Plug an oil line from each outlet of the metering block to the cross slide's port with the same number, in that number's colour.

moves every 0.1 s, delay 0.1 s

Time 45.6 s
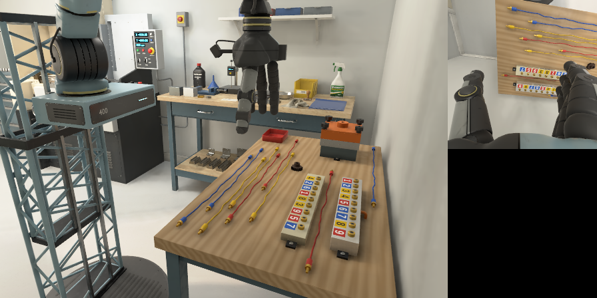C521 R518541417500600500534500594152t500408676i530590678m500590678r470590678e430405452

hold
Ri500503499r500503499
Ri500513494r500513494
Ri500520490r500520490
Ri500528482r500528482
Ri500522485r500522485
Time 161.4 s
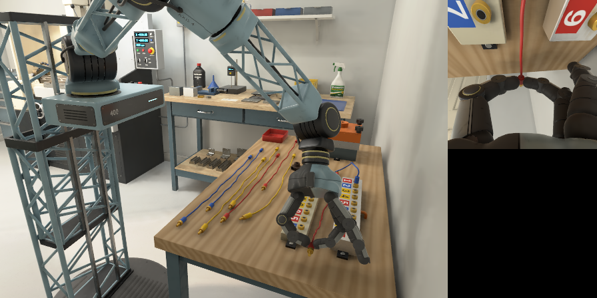C521 R548605380491585448591485461005t500483658i530596675m500511661r470599675e469471395

R500491500501500499500
R500483500503501498500r500498501
R499475500506501498500
R498470500508501498500e475483491
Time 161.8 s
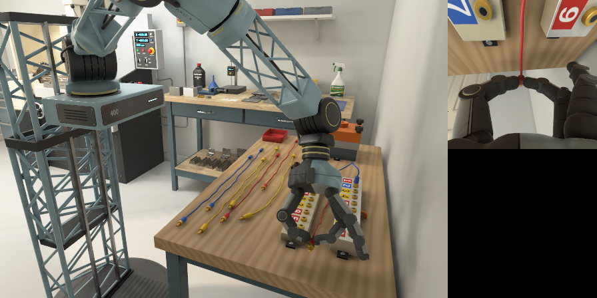C521 R548600381492586450590485460005t500483658i530595676m500511661r470596676e465466394

R498463501510503497500t500509495m500484490e470482490
R497458501512505496500t500511494m500481488
R496455502514506495500t500513493m500479486
R496454503515507494500t500514492m500476484
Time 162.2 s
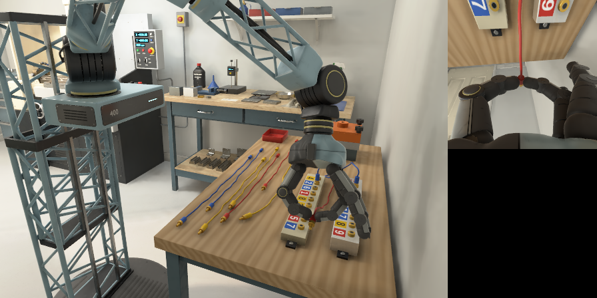C521 R547584382495593464587487453005t500483658i530595676m500511661r470595676e451458390

R495455503516508493500t500515491m500475483
R495456503516508493500t500516490i500501500m500474481r500501499
R495458504515509493500t500517490m500473481
R495460504514509493500m500472480
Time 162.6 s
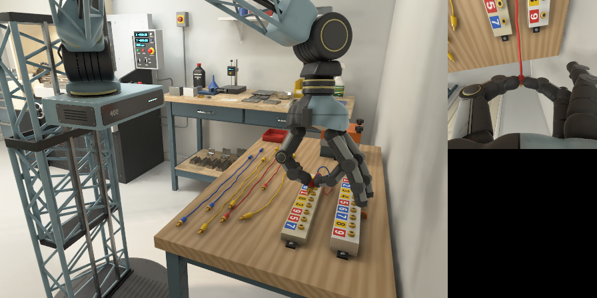C521 R546567383501599483581489443005t500483658i530595676m500511661r470595676e439453387

R495461504514509493500t500518489m500472479
R495461504514510492500
R495462504513510491500t500518488i500499500m500471478
R494462505513510491500
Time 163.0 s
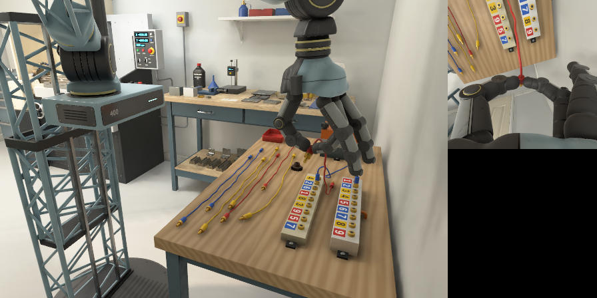C521 R543547386513599504570494429005t500483658i530596676m500511661r470596676e420450384

R494461505513510490500r500499501
R494460505512510490500
R494458505511511490500
R494457506510511489500
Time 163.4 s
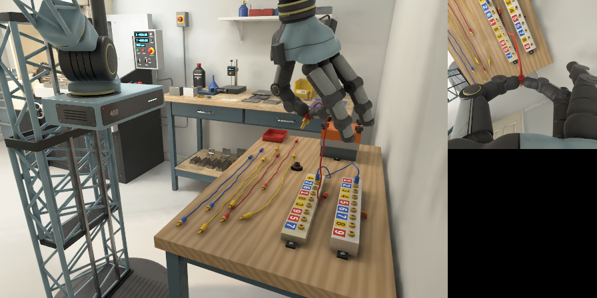C521 R541530388529594518558497419005t500483658i530595676m500511661r470595676e405448382

R495459506509510489500e466494503
R494462505507508491500e471493505
R496467504505507493500e476493505
R497473504504506494500e480494505
